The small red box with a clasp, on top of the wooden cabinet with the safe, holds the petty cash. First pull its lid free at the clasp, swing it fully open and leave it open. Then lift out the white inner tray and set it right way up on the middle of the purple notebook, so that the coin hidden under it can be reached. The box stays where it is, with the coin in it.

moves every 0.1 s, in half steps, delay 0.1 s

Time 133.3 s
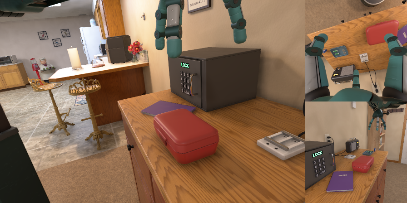C521 R514505328500600500542500591148t500416653i573542653m427542653e463463370

hold
R498504504498498497500t500506500i495497500m505497500
R495514509497492492500t500512500i490494500m510494500
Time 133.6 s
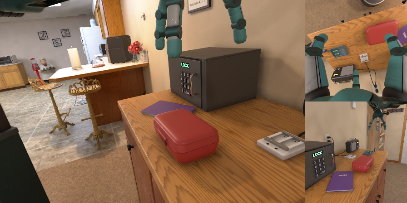C521 R515505328500600500542500591148t500416653i573542653m427542653e463463370

R491524517496488488500t500511500i490494500m510494500
R487532523493484485500t500509500i491495500m509495500
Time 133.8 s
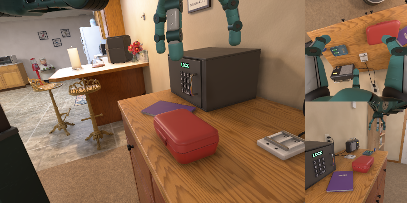C521 R514506329503600499539500592134t500425653i565538653m435538653e463470370

R484538528491480482500t500506500i491495500m509495500
R480544533490478477500t500505500i491495500m509495500
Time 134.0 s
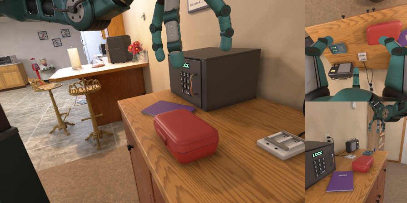C521 R513510331509599496534500594123t500430653i560535653m440535653e461482372

R480546536488476474500t500505500i492495500m508495500
R478548534488474474500t500507500i497498500m503498500
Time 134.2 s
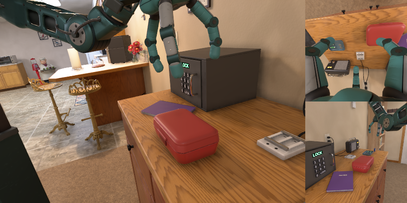C521 R511515334518598494526501597112t500433653i555531653m445531653e457494375

R478550534488474474500t500508500i497498500m503498500
R480550536489474473500t500500501i495497500m505497500
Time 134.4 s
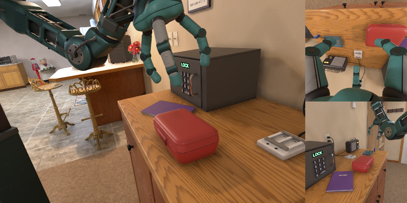C521 R509520338528596491517504598106t500437653i552530653m448530653e452506378

R480550536489474473500t500507500i483490499m517490499
R480550536489472473500t500501500i500500499m500500499
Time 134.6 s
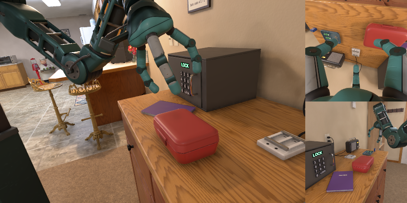C521 R507525342538592490508507599100t500438653i549528653m451528653e445516381

R478552534488472474500t500507499i496498500m504498500
R478552534488474474500t500499499i508505500m492505500
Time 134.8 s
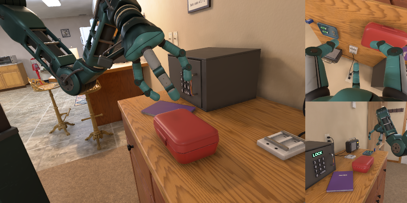C521 R506530345547588491499511599090t500442653i544525652m456525652e437525385

R478552534488474471500
R478552534488474471500
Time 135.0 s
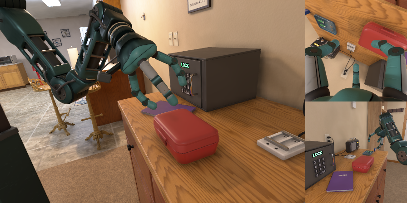C521 R504535349556583492491516598094t500443652i547527653m453527653e427533388

R478552534489474473500
R478552534489474473500
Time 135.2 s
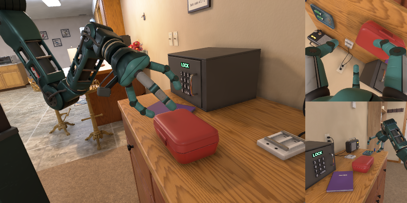C521 R502540352564576494484521596099t500442652i550529653m450529653e416539392

R480552533489474473500
R481552535486474473500
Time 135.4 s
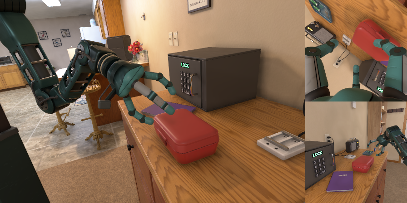C521 R500546356571570497477527594100t500442652i550529652m450529652e405542396

R481552535486474473500
R483548531489476476500
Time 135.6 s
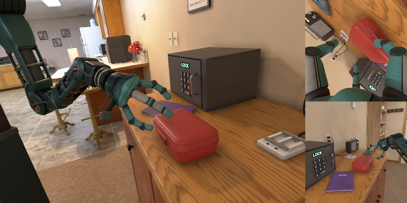C521 R498551360578563501471534590100t500442652i550529652m450529652e395545400

R486538524491480479500
R491524515495488486500
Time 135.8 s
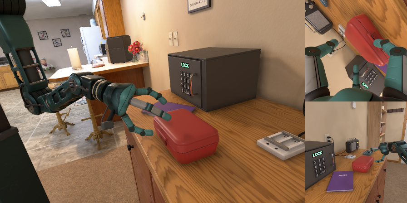C521 R496555363582557506467539586100t500442652i550529652m450529652e388545404

hold
hold
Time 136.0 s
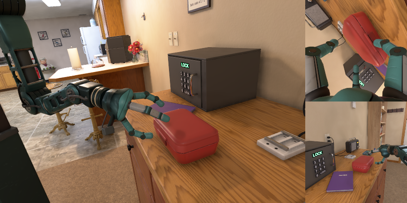C521 R496557364584553508466542584100t500442652i550529652m450529652e384545405

hold
hold
hold
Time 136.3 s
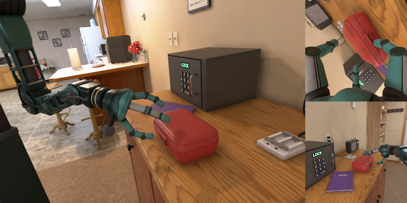C521 R496557364584553508466542584100t500442652i550529652m450529652e384545405

hold
R507514502
R515528506
R525534509
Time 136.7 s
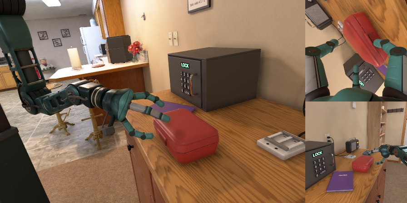C521 R496558364584553508466542584100t500442652i550529652m450529652e384545405

R529528511499498498500
R529518511
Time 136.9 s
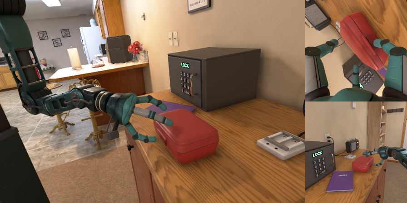C521 R498562365584553508466542584100t500442652i550529652m450529652e385545405

R522506509500500500500
R514490505
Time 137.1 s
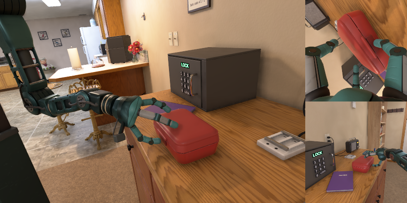C521 R501564366584553508465542584100t500442652i550529652m450529652e387545404

R504482502
R500474500
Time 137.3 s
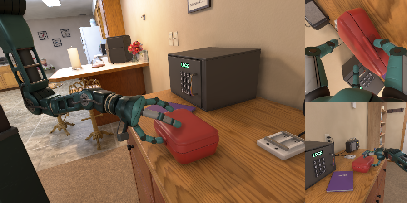C521 R503563367584553508466542584100t500442652i550529652m450529652e388545403

R501468502
R510458503501500502500
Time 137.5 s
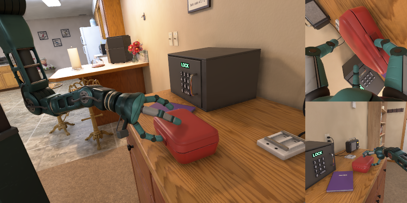C521 R503561367584553508466542584101t500442652i552530652m450529652e388545403

R518448507499500506500
R533430510498500514500
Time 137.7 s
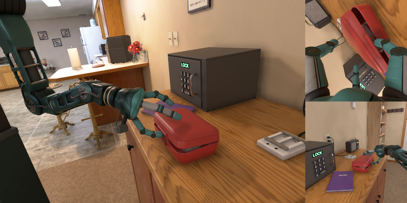C521 R504557367584554508465542584101t500442652i552530652m450529652e389545403

R544418514497500520500
R559416518498500524500i498499500
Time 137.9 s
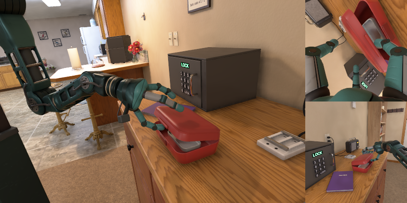C521 R506551368582557507464541584101t500442652i551530652m450529652e394545401

R567426521498500527500
R575436525497500525500
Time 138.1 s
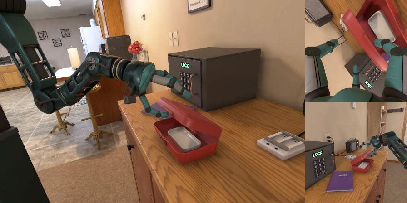C521 R512542370577563507461539583101t500442652i551530652m450529652e405543398

R582446528498500524500
R583460529500500523500i500500501
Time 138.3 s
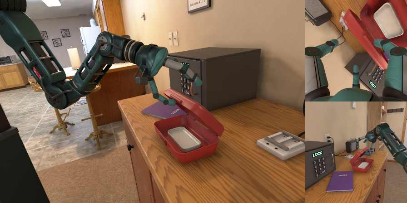C521 R520535372571570506457536583100t500442652i550529652m450529652e418538396

R580472529499500521500i501500500
R567484524498500517500
